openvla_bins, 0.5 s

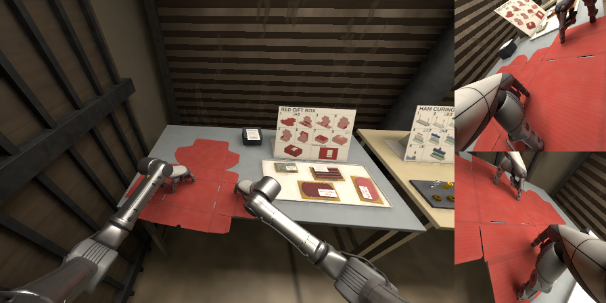R 70 228 816, -1 74 67, -53 -57 62, 66, tips 10 -5 133, 17 106 136, 7 47 80, -11 43 71. L -215 171 881, 1 73 68, -74 46 -48, 66, tips 9 7 133, 17 -103 136, 7 -47 80, -11 -43 71. Base. Head 5 41. Camera 728, 0 -75 -66

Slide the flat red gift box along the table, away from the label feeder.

142 151 102 129 122 124 171 128 127 128 128 130 127 128 128 128 128 128 128 139 156 95 127 123 124 156 128 128 128 128 127 128 128 128 128 128 128 128 128 128 128 128 128
